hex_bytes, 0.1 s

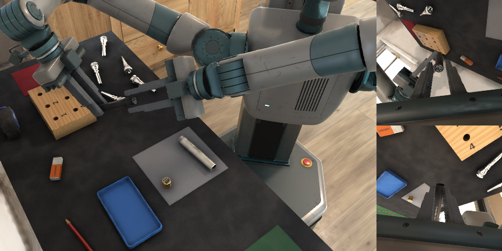R -206 628 601, 48 87 -10, 22 0 98, 19. L -116 584 581, -85 49 20, 23 68 -69, 29. Camera 738, 2 75 66, 100 -2 0

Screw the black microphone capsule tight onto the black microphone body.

800800800800800800FFF8008008008027F8580C5D
